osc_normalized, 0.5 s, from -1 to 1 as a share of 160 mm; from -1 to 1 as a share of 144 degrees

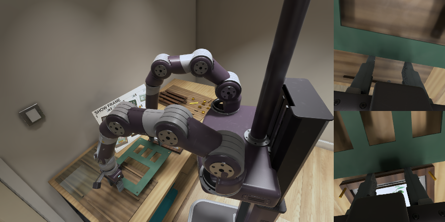R 429 -147 82, 0 0 -100, 96 -29 0, 51. L 527 166 84, 2 3 -100, -96 29 -1, 50. Base. Camera 89 534 870, 28 -75 -60, -96 -28 -9

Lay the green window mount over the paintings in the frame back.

[-0.211, -0.679, 0.000, 0.000, 0.000, 0.003, -0.06, -0.240, -0.674, 0.001, 0.000, 0.001, 0.003, -0.06, 0.000, 0.000, 0.000]
